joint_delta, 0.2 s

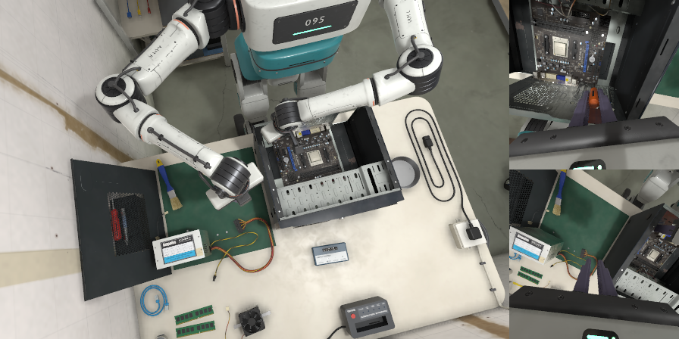R joints 103 52 -95 95 98 -95 24, 484 -281 982, 0 0 -100, -34 94 0, 16. L joints 100 -10 -110 90 -70 68 111, 297 -107 852, -16 1 -99, 31 -95 -6, 20. Torso joints 346. Base. Camera 608 -260 1802, -22 5 -97, 25 97 -1

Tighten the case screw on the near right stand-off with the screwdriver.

R500499500499500500500500 L495515501513488494455480 B500500500
